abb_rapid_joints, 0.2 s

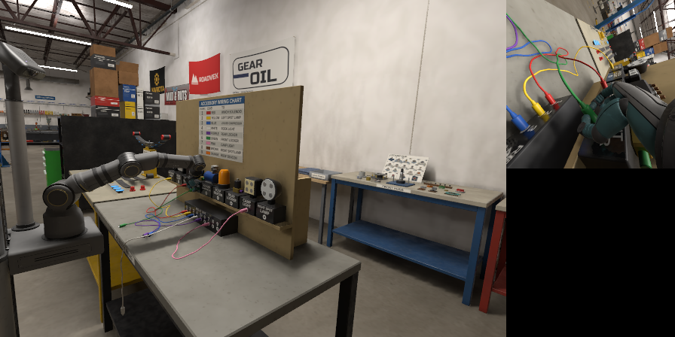R joints 22 59 34 44 17 73 -108, 637 45 1035, 30 11 -95, -6 99 9, 4, tips 16 26 91, 15 48 91, 6 37 52. Torso joints 582. Base. Camera -27 -1240 1383, 64 76 -15, 77 -64 4
MoveAbsJ [21.6,58.9,33.6,43.7,16.8,72.7,-107.9], vmax, fine, tool0;
g_MoveTo 4.4;
Set_thumb [15.6,25.9,90.7];
Set_index [15.4,48.4,90.9];
Set_middle [5.7,37.5,52.4];
Set_torso [581.5];
Set_base [0.0,0.0,0.0];

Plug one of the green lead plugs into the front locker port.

MoveAbsJ [19.5,61.9,33.0,37.4,16.1,75.1,-107.0], vmax, fine, tool0;
g_MoveTo 0.0;
Set_thumb [15.6,33.9,87.7];
Set_index [16.5,41.4,87.9];
Set_middle [5.6,37.5,52.3];
Set_base [0.0,-0.2,0.0];
